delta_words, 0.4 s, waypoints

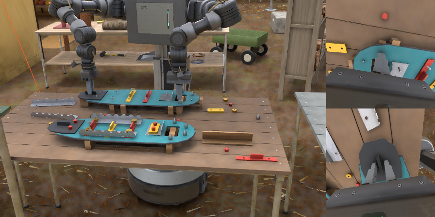R -391 659 1721, 0 100 0, 14 0 99, 22. L 58 648 1582, 1 100 -1, -98 1 21, 0. Base. Camera 734, -1 41 91, 100 3 0

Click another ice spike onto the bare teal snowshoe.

R left 3 up 23 away 2 tipaway 0 L right 3 up 9 near 4 ccw 1 B500500500
